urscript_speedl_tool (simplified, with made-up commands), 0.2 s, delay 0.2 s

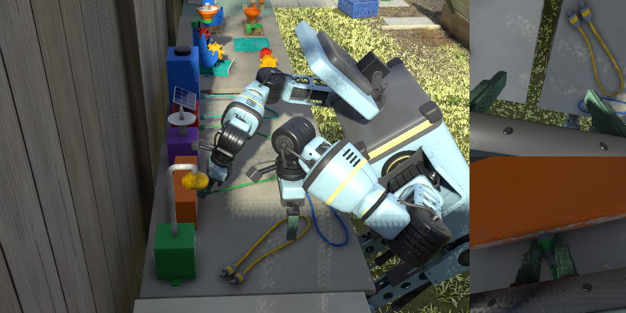R -99 949 1282, -44 90 -2, -4 1 100, 19. L 118 748 914, 0 100 0, -4 0 100, 110. Base. Camera 1802, 0 54 84, 100 0 0

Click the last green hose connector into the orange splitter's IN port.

right: speedl(in_tool([0.001, -0.004, 0.000, 0.00, 0.00, 0.00]), a=5)
right: rq_move(180)
left: speedl(in_tool([0.018, 0.015, 0.027, 0.00, 0.11, -0.13]), a=5)
left: rq_move(93)
set_base([0.000, 0.000, 0.00])
